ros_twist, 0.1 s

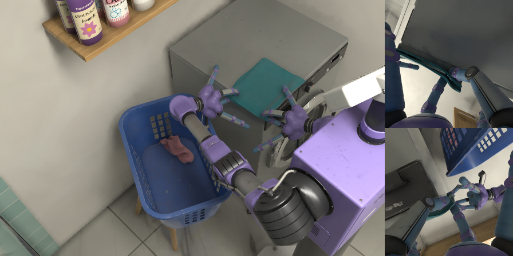R 466 -198 859, 89 22 -39, 29 39 88, 6, tips 0 -11 180, 146 0 158, 0 15 181, -146 0 158. L 634 -182 858, -14 -92 -35, 39 28 -88, 10, tips 0 13 179, 143 0 160, 0 -16 180, -143 0 160. Camera -157 644 2226, 47 -35 -81, -65 -76 -5

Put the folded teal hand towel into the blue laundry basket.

right_twist: {linear: {x: 0.000, y: 0.000, z: 0.000}, angular: {x: 0.00, y: 0.00, z: 0.00}}
right_gripper: {position: 0.000}
right_thumb: {thumb_x: 0.000, thumb_y: 0.019, thumb_z: 0.004}
right_index: {index_x: 0.000, index_y: 0.000, index_z: 0.000}
right_middle: {middle_x: 0.000, middle_y: -0.020, middle_z: 0.007}
right_ring: {ring_x: 0.000, ring_y: 0.000, ring_z: 0.000}
left_twist: {linear: {x: 0.001, y: -0.001, z: 0.008}, angular: {x: 0.00, y: 0.00, z: 0.00}}
left_gripper: {position: 0.000}
left_thumb: {thumb_x: 0.000, thumb_y: -0.017, thumb_z: 0.002}
left_index: {index_x: 0.000, index_y: 0.000, index_z: 0.000}
left_middle: {middle_x: 0.000, middle_y: 0.021, middle_z: -0.002}
left_ring: {ring_x: 0.000, ring_y: 0.000, ring_z: 0.000}
